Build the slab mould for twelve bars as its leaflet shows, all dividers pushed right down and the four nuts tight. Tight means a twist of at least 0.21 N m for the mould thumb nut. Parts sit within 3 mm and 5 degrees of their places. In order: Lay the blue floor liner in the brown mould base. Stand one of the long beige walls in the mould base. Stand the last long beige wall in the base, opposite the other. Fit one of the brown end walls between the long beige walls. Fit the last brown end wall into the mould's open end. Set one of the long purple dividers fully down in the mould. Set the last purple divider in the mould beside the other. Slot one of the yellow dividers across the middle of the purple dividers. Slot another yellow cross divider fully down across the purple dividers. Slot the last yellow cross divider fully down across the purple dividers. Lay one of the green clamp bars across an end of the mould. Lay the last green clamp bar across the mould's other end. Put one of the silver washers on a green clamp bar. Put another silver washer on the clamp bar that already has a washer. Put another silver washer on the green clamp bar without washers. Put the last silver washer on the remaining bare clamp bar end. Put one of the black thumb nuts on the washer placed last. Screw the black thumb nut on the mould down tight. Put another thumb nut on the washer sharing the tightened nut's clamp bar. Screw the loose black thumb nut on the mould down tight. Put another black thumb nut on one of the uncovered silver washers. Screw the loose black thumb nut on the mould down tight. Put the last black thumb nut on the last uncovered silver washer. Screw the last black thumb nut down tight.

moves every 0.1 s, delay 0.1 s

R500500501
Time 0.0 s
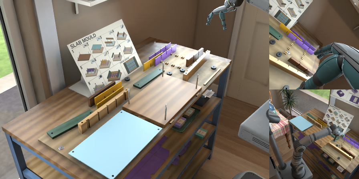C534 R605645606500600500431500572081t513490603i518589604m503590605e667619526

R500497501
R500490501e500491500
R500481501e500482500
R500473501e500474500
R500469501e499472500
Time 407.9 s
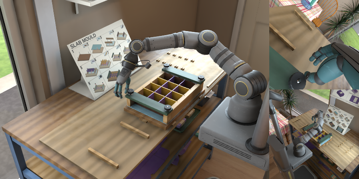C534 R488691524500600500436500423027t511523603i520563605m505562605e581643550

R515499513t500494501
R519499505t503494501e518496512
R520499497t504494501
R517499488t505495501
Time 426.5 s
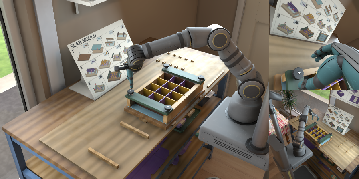C534 R497677527499600500491500600060t513503605i520575606m506576605e580618511

R549477490
R553482489
R552486489
R544489491
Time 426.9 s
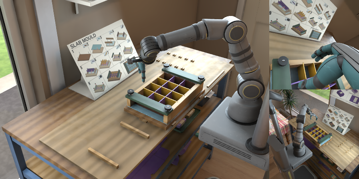C534 R514667523499600500490500600060t513503605i520575606m505576605e599608507

R532492494
R520495497
hold
R504499500500500499500
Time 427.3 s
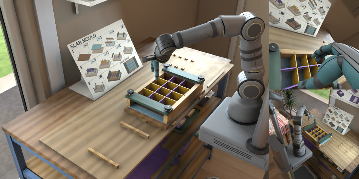C534 R524665521499600500491500600060t513503605i520575606m505576605e607605505

hold
hold
R500500501
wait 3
R499500502
hold
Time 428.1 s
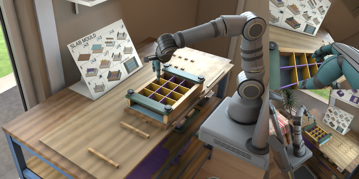C534 R525665521500600500491500600060t513503605i520575606m505576605e607605505

hold
R500500501
hold
hold
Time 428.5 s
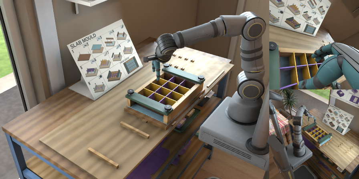C534 R525665521500600500491500600060t513503605i520575606m505576605e607605505

hold
hold
hold
hold
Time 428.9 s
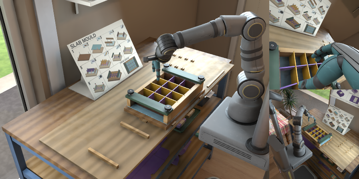C534 R525665521500600500491500600060t513503605i520575606m505576605e607605505

hold
hold
hold
hold
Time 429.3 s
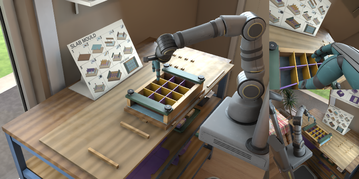C534 R525665521500600500491500600060t513503605i520575606m505576605e607605505

done
